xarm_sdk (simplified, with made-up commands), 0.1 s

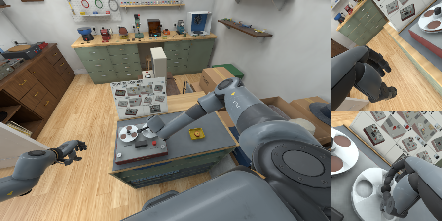R 547 -70 102, 0 0 -100, 100 -5 0, 6, tips 16 30 108, 25 59 109, 6 45 64, -14 43 57. L 485 332 151, 0 1 -100, -98 20 0, 35, tips 17 -21 124, 26 -73 125, 6 -72 124, -15 -72 121. Base. Head -19 49. Camera 124 -26 752, 62 -22 -75, -33 -94 0
right.set_servo_cartesian([547.1, -70.4, 102.0, 179.9, -0.1, 87.4])
right.set_gripper_position(53)
right.move_thumb(16.2, 29.6, 108.0)
right.move_index(25.0, 59.1, 109.5)
right.move_middle(5.6, 45.1, 63.7)
right.move_ring(-13.6, 42.8, 56.6)
left.set_servo_cartesian([485.1, 331.8, 150.8, 179.7, 0.3, -101.4])
left.set_gripper_position(313)
left.move_thumb(16.9, -20.6, 123.5)
left.move_index(25.9, -72.5, 124.8)
left.move_middle(5.6, -72.4, 124.3)
left.move_ring(-14.9, -72.5, 121.3)
base.move(0.0, 0.0, 0.0)
head.move(-19.5, 48.6)

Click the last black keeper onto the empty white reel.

right.set_servo_cartesian([546.4, -71.1, 114.5, 179.9, -0.1, 87.2])
right.set_gripper_position(76)
right.move_thumb(16.2, 27.7, 107.4)
right.move_index(25.0, 61.6, 109.5)
right.move_ring(-13.4, 42.5, 56.6)
left.set_servo_cartesian([485.1, 331.9, 150.9, 179.8, 0.3, -101.5])
left.move_thumb(17.1, -20.9, 123.5)
left.move_index(25.8, -72.8, 124.8)
left.move_middle(5.6, -72.3, 124.5)
left.move_ring(-14.8, -72.4, 121.2)
